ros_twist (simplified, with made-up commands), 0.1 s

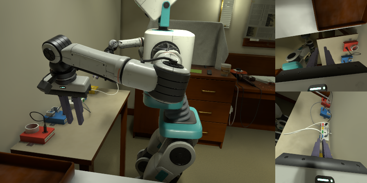R 476 -269 140, 28 65 -71, 95 -8 31, 11. L 332 414 187, -1 -30 -95, 100 -3 0, 26. Base. Camera 62 1032 527, 10 -94 -34, -99 -12 5

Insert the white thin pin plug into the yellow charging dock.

right_twist: {linear: {x: 0.052, y: -0.203, z: -0.007}, angular: {x: 0.24, y: 0.59, z: -0.90}}
right_gripper: {position: 0.000}
left_twist: {linear: {x: 0.000, y: 0.000, z: 0.000}, angular: {x: 0.00, y: 0.00, z: 0.00}}
left_gripper: {position: 0.026}
cmd_vel: {linear: {x: 0.000, y: 0.000}, angular: {z: 0.00}}
